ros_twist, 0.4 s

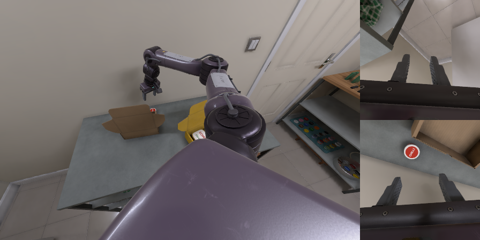R 586 -479 197, 31 -1 -95, 23 97 7, 67. L 436 340 130, 48 -8 -87, -8 99 -13, 36. Base. Head -58 51. Camera 95 -65 713, 33 -53 -78, -85 -53 0

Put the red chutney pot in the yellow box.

right_twist: {linear: {x: 0.034, y: -0.045, z: -0.204}, angular: {x: -0.11, y: 0.10, z: -0.19}}
right_gripper: {position: 0.067}
left_twist: {linear: {x: 0.000, y: 0.000, z: 0.000}, angular: {x: 0.00, y: 0.00, z: 0.00}}
left_gripper: {position: 0.036}
cmd_vel: {linear: {x: 0.000, y: 0.000}, angular: {z: 0.000}}
head: {pan: 0.00, tilt: 0.00}
